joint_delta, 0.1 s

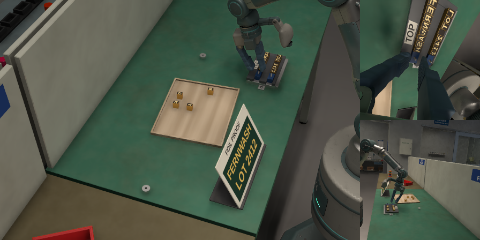R joints 47 28 101 -9 67 -114, 334 -371 61, -29 10 -95, -90 30 31, 22. Torso joints 39. Base. Camera 547 1064 1225, 3 -71 -70, -100 -2 -3

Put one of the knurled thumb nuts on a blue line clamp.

R487521430489537442500
